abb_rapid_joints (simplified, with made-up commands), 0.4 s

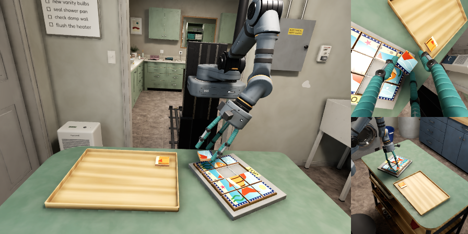R joints -26 23 42 130 112 -36 82, 498 -70 97, 3 -50 -86, 6 -86 51, 66. Torso joints 869. Base. Camera 1117 -240 475, -93 6 -37, 4 100 6
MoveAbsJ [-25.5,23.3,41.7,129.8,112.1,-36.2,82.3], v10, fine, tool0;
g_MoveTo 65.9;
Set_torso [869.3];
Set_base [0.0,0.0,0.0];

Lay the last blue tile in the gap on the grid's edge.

MoveAbsJ [-34.6,17.8,43.5,130.0,107.9,-33.7,84.9], v300, fine, tool0;
g_MoveTo 63.0;
